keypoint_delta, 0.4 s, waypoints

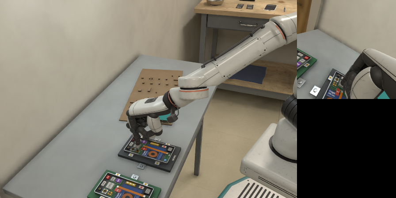R -72 661 700, -21 98 -5, -89 -17 42, 0, tips 30 62 114, 25 66 176, 9 62 105, -14 57 94, -32 55 85. Base. Camera 706, -3 57 82, 100 5 0

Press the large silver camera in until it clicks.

R511507474458491525460483525t501500500i499502501m500500500r500500500l500500500 B500500500
